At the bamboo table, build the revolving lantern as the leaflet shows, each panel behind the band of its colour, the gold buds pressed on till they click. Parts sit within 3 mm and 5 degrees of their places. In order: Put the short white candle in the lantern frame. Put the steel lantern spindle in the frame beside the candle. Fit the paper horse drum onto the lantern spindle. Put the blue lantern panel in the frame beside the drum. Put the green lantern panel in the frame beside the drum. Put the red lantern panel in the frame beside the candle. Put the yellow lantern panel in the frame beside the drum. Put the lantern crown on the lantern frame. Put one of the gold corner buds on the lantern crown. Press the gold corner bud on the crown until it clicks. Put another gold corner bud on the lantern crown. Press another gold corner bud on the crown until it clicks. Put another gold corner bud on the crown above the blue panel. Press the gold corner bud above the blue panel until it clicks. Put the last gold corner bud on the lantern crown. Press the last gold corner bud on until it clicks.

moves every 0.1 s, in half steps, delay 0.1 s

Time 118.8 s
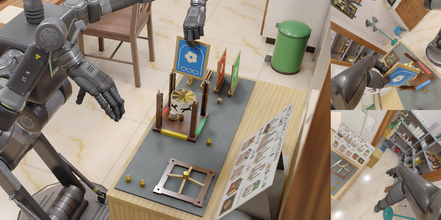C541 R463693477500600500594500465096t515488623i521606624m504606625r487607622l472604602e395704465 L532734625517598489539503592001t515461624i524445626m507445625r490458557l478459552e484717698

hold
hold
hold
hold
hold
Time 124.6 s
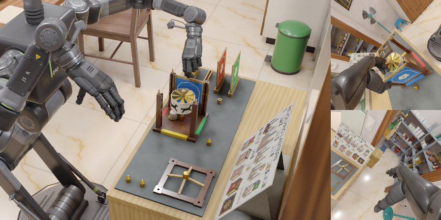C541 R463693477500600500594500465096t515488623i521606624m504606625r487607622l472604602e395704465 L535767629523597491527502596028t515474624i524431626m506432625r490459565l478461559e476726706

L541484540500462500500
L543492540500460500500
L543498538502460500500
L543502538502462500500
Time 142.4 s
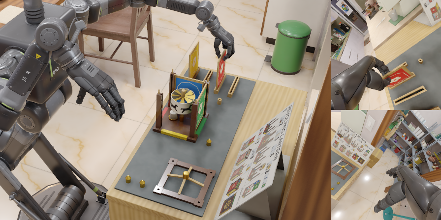C541 R463693477500600500594500465096t515488623i521606624m504606625r487607622l472604602e395704465 L570783678500600500407500536009t515464624i523441625m506440625r490460566l479461559e473726709

Lt500499500i500503500m500502500
Lt500494500i500506500m500505500
Li500506500
Lt500494500i500506500m500505500
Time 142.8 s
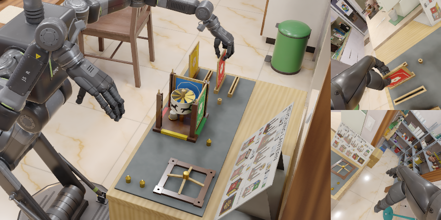C541 R463693477500600500594500465096t515488623i521606624m504606625r487607622l472604602e395704465 L570783678500600500407500536005t515463625i524444626m506443625r490460566l479461559e473726709

Lt500499499i500502499m500505500
L498496500t500495498i499504498m500501499
L498492500t501490497i499505498m500502498r500500498l500500499
L498480500t501488497r500500497l500500497
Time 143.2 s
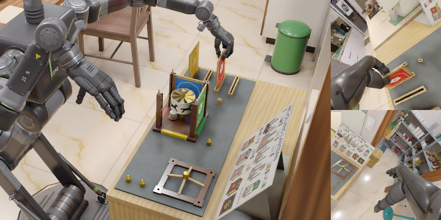C541 R463693477500600500594500465096t515488623i521606624m504606625r487607622l472604602e395704465 L570783678500600500407500536002t515463625i524446626m506445625r490460566l479461559e473726709

L498470498
L498468498t501491497m500503498r500500497l501500497
L498470498i498506498r500500497l501499497
L498480500
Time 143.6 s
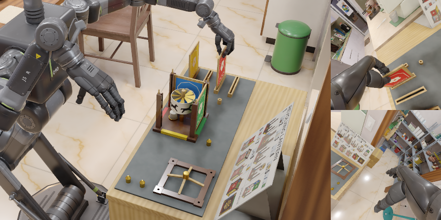C541 R463693477500600500594500465096t515488623i521606624m504606625r487607622l472604602e395704465 L570778678500600500407500536001t515461625i524445626m507444625r490460563l479461556e473725709

L498490500r500500497l500499498
hold
hold
Li499505498r500499498l500499499
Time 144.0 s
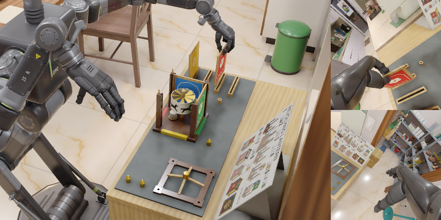C541 R463693477500600500594500465096t515488623i521606624m504606625r487607622l472604602e395704465 L570776678500600500407500536001t515461625i524446626m507444625r490460560l479460554e473725709

hold
hold
L498478498r499499499l500500499
L498454498
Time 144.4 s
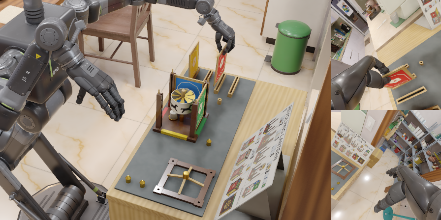C541 R463693477500600500594500465096t515488623i521606624m504606625r487607622l472604602e395704465 L570776678500600500407500536001t515461625i524446626m507444625r490459558l479459553e473724709

L498426498
L493408495
L482398483
Re500500500 L472396473e495470505
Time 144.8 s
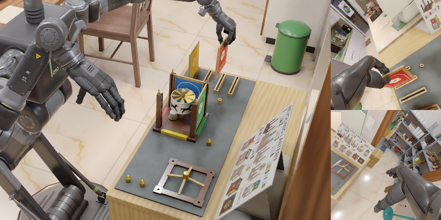C541 R463693477500600500594500465096t515488623i521606624m504606625r487607622l472604602e395704465 L569760678500600500407500536001t515461625i524446626m507444625r490458557l478459552e473721710

L458404458498498500500e490474508
L446416446e488478509
L435436434498498500500
L428450429496498501500
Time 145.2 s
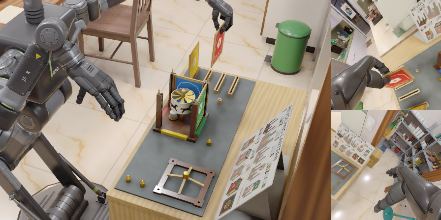C541 R463693477500600500594500465096t515488623i521606624m504606625r487607622l472604602e395704465 L560742668500600499406501534001t515461625i524446626m507444625r490458557l478459552e470716712

L425458426496498501500
L425462424497498503500
L427464424497498503500
L427464424497498503500
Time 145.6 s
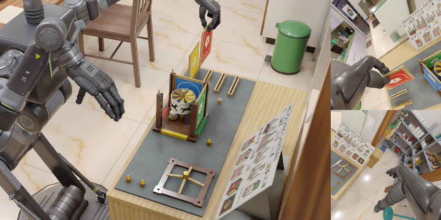C541 R463693477500600500594500465096t515488623i521606624m504606625r487607622l472604602e395704465 L544734653500600497405501533001t515461625i524446626m507444625r490458557l478459552e469715713

L424462422496498501500
L424464422496498501500e515476485
L424464422497498503500
L427466424497498503500
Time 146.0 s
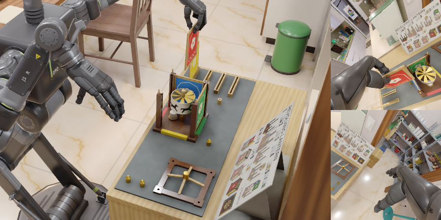C541 R463692477500600500594500465096t515488623i521606624m504606625r487607622l472604602e395704465 L529726637500600494405502531001t515461625i524446626m507444625r490458557l478459552e472710710

L424478422497498503500
L427492426
L438524440498498500500
L456550456
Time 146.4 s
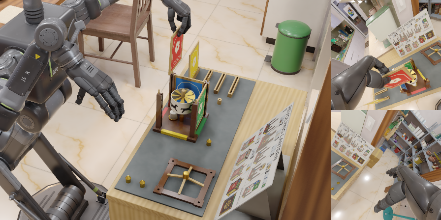C541 R463693477500600500594500465096t515488623i521606624m504606625r487607622l472604602e395704465 L513723621499600493404502529001t515461625i524446626m507444625r490458557l478459552e478707703

L475556477498500502500
L490542492
L498524500498500500500t502491497m499505498r500499500
L498508502
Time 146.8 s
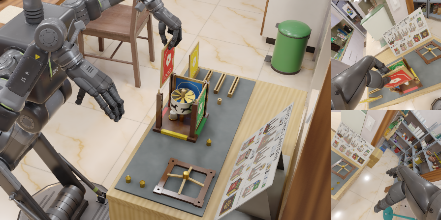C541 R463693477500600500594500465096t515488623i521606624m504606625r487607622l472604602e395704465 L509733616499600492404501529001t515461625i524446626m507444625r490458557l478459552e479710703

L498500502
hold
hold
hold
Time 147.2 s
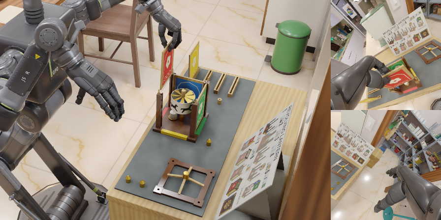C541 R463693477500600500594500465096t515488623i521606624m504606625r487607622l472604602e395704465 L509734616499600491404502529001t515461625i524446626m506445625r490458557l478459552e479710703

hold
L500498502
hold
L498500502
L498500502
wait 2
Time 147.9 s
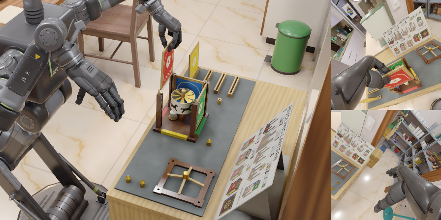C541 R463693477500600500594500465096t515488623i521606624m504606625r487607622l472604602e395704465 L509734616499600491404502529001t515461625i524446626m506445625r490458557l478459552e479710703

L498502500500502500500
L498506500502504500500
L498510502
L499514504
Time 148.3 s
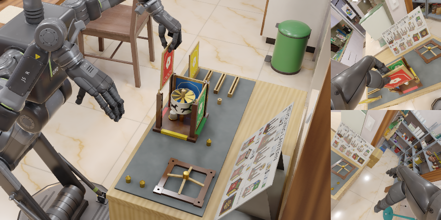C541 R463693477500600500594500465096t515488623i521606624m504606625r487607622l472604602e395704465 L509736616499600492405501530001t515461625i524446626m506445625r490458557l478459552e479711704

L501514506
L501514504
L497514495505500497500
L493514485509500496500e518490478
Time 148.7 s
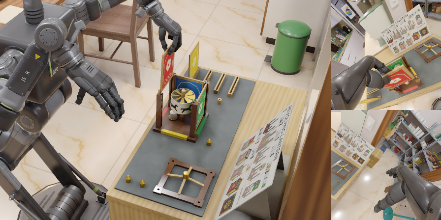C541 R463693477500600500594500465096t515488623i521606624m504606625r487607622l472604602e395704465 L509739617500600494405502530001t515461625i524446626m506445625r490458557l478459552e479712704

L493508487507500496500
hold
hold
L498498502
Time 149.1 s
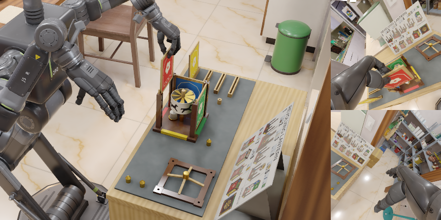C541 R463693477500600500594500465096t515488623i521606624m504606625r487607622l472604602e395704465 L508740615501600497405502530001t515461625i524446626m506445625r490458557l478459552e480711702

hold
hold
L500514500
L500534500
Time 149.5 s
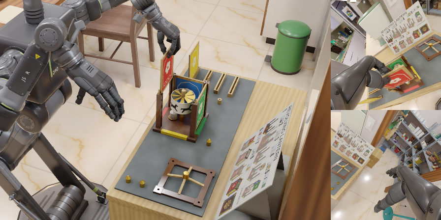C541 R463693477500600500594500465096t515488623i521606624m504606625r487607622l472604602e395704465 L508741615501600497405502530001t515461625i524446626m506445625r490458557l478459552e480711702

L498558502
L498574502
L498586502
L498588502
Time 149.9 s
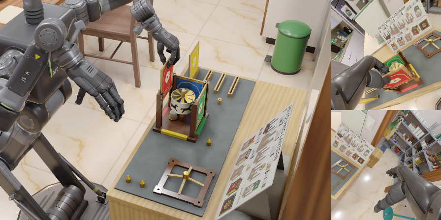C541 R463693477500600500594500465096t515488623i521606624m504606625r487607622l472604602e395704465 L508756615501600497405502531001t515461625i524446626m506445625r490458557l478459552e479717703

L498588502
L498584500e498526500
L498568500
L500550500
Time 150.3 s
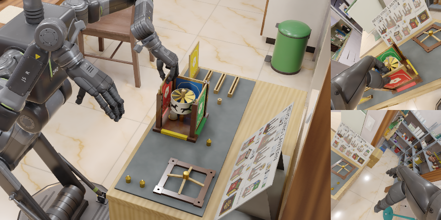C541 R463693477500600500594500465096t515488623i521606624m504606625r487607622l472604602e395704465 L508774615501600497405502531001t515461625i524446626m506445625r490458557l478459552e479723704

L500534502
L498520502
L498510502
hold
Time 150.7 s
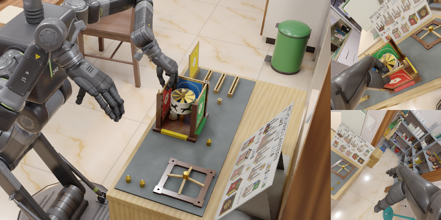C541 R463693477500600500594500465096t515488623i521606624m504606625r487607622l472604602e395704465 L508779615501600497405502531001t515461625i524446626m506445625r490458557l478459552e479726704

hold
L500502500t502493498i499504499m500503499
Lt501498500i500501500m500501500
Lt500501500i500499500m500499500
L498500502t500501500i500499500m500499500
Lt500502500i500498500m500498500
Lt500502500i500497500m500497500
